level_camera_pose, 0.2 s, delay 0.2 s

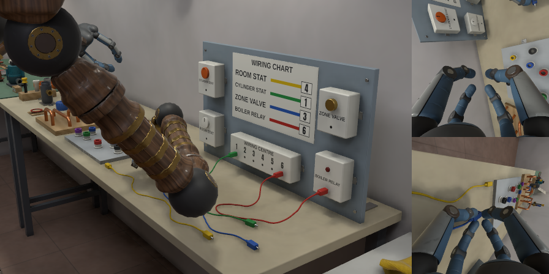R -233 566 1570, -43 65 62, 32 -53 78, 19, tips 0 -21 179, 18 0 177, 0 17 177, -19 2 179. L -337 283 1779, 72 65 23, -23 54 -81, 38, tips 0 29 179, 29 0 179, 0 -28 179, -29 0 179. Base. Camera 632, 0 30 95, 100 1 0
R442641642457565562532447578019t500500500i500500500m500500500r500500500 L416571695572565523477554419038t500500500i500500500m500500500r500500500 B500500500

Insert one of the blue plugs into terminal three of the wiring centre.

R447637639462565565539447576016t500504498i500500501r504496498 Lt500500499
